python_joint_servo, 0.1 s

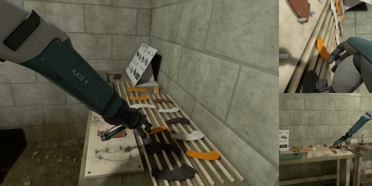R joints 51 49 89 -9 -47, 498 -560 39, -10 -57 -82, 96 -26 6, 25, tips 16 19 106, 16 75 108, 6 44 74. Torso joints 566. Base. Camera 10 -394 425, 90 -21 -38, -21 -98 5
arm.servo_j([0.887, 0.847, 1.547, -0.160, -0.820])
arm.gripper.move(0.025)
arm.move_thumb(0.016, 0.019, 0.106)
arm.move_index(0.016, 0.075, 0.108)
arm.move_middle(0.006, 0.044, 0.074)
torso.move(0.566)
base.move(0.000, 0.000, 0.000)

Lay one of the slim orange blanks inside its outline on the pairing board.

arm.servo_j([0.971, 0.917, 1.396, -0.061, -0.830])
arm.move_index(0.016, 0.074, 0.108)
arm.move_middle(0.006, 0.043, 0.073)
